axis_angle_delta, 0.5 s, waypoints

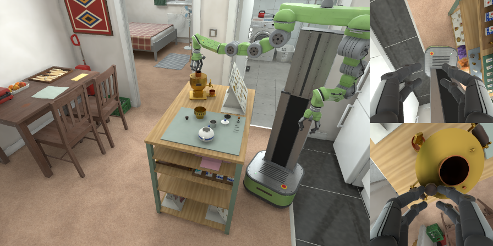R 141 -818 1083, 0 0 -100, 100 -10 0, 23, tips 18 -19 147, 18 19 147, -18 17 147, -18 -17 147. L 237 133 935, 0 0 -100, 0 -100 0, 40, tips 18 28 146, 18 -28 146, -18 -28 146, -18 28 146. Base. Camera 1587 211 1794, -63 -51 -58, -62 78 -2

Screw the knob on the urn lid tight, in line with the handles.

right position: -1.2 0.6 -0.1; rotation: 0.00 0.00 -1.00 46.5; gripper: 0.5; thumb: 0.0 1.2 -0.5; index: 0.0 -1.7 -0.7; middle: 0.0 -1.5 -0.6; ring: 0.0 1.5 -0.6
left position: 0.0 0.0 0.0; gripper: 4.0; thumb: 0.0 0.0 0.0; index: 0.0 0.0 0.0; middle: 0.0 0.0 0.0; ring: 0.0 0.0 0.0
base: 0.0 0.0 0.0
